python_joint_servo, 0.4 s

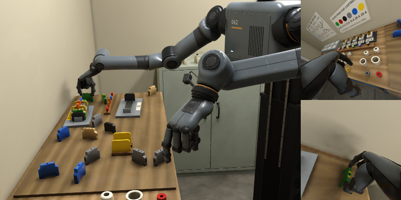R joints 26 41 13 53 14 -59 29, 579 -685 56, 0 0 -100, 65 -76 0, 32, tips 17 13 123, 26 79 125, 6 44 75, -13 40 66. L joints 48 84 -62 121 44 -64 80, 581 300 172, 0 0 -100, -95 -30 0, 48, tips 17 -2 124, 27 -90 126, 6 -44 75, -13 -40 66. Torso joints 735. Base. Camera 931 888 546, -39 -86 -33, -90 43 -5
right.servo_j([0.453, 0.723, 0.226, 0.927, 0.242, -1.033, 0.505])
right.gripper.move(0.032)
right.move_thumb(0.017, 0.013, 0.123)
right.move_index(0.026, 0.079, 0.125)
right.move_middle(0.006, 0.044, 0.075)
right.move_ring(-0.013, 0.040, 0.066)
left.servo_j([0.840, 1.468, -1.086, 2.118, 0.775, -1.121, 1.405])
left.gripper.move(0.048)
left.move_thumb(0.017, -0.002, 0.124)
left.move_index(0.027, -0.090, 0.126)
left.move_middle(0.006, -0.044, 0.075)
left.move_ring(-0.013, -0.040, 0.066)
torso.move(0.735)
base.move(0.000, 0.000, 0.000)

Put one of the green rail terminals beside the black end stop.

right.gripper.move(0.023)
right.move_thumb(0.016, 0.019, 0.123)
right.move_index(0.025, 0.071, 0.125)
right.move_middle(0.006, 0.044, 0.074)
left.move_thumb(0.016, -0.003, 0.124)
left.move_ring(-0.013, -0.040, 0.067)
